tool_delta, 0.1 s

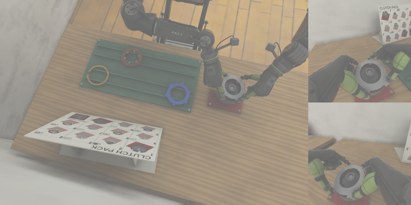R 272 800 321, 59 79 -16, -24 -2 -97, 61, tips 13 -4 125, 14 99 126, 6 44 67, -10 42 59, -22 41 54. L 337 801 309, -52 84 13, 25 1 97, 66, tips 13 9 124, 13 -101 125, 6 -45 66, -10 -42 59, -22 -41 54. Base. Camera 881, -3 95 30, 100 3 0

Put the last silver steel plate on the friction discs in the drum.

R499500504500503499485t503503501i501495501m500500500r500500500l500500500 L501498503501497498486t506490502i501505502m500500500r500500500l500500500 B500500500
